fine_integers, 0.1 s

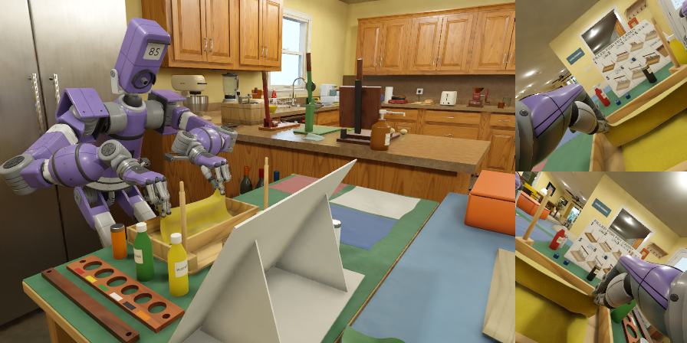R 648 -271 95, 46 1 -89, 89 1 46, 0, tips 15 40 125, 24 49 125, 7 50 126, -10 43 56. L 646 -54 95, 46 1 -89, -89 -1 -46, 0, tips 17 -40 126, 20 -51 126, 7 -45 63, -10 -43 55. Base. Camera 1345 -767 424, -60 76 -26, 79 62 1
64797,-27055,9543,19489,19623,4821,0,1467,3977,12510,2446,4877,12527,698,5011,12626,-1013,4285,5566,64617,-5408,9488,-19649,19377,-4767,0,1679,-3992,12600,2032,-5065,12569,651,-4488,6270,-1006,-4292,5550,0,0,0

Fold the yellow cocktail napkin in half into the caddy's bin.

66038,-27105,10963,19311,19460,5016,0,1590,5489,11972,2198,4217,12270,578,4266,12234,-1011,4288,5559,65858,-5457,10908,-19510,19224,-5031,40,1631,-5731,12000,1947,-3602,12001,652,-4470,6292,-1003,-4276,5567,-11,3,1
